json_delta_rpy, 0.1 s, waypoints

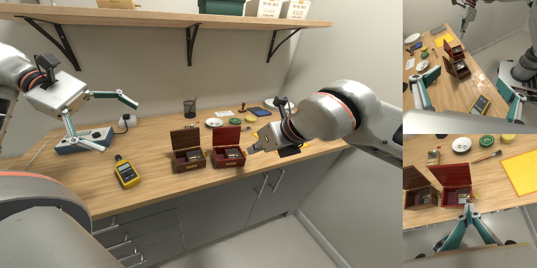R 563 47 110, 42 41 -81, 69 -72 0, 0. L 353 384 224, 37 -72 -58, -92 -18 -36, 144. Camera 166 41 418, 74 38 -56, 46 -89 0

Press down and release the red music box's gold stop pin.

{"right": {"position": {"x": 0.1, "y": 0.1, "z": 0.3}, "rotation": {"roll": 0.3, "pitch": -0.1, "yaw": 0.4}}, "left": {"position": {"x": 0.0, "y": 0.1, "z": -0.1}}}
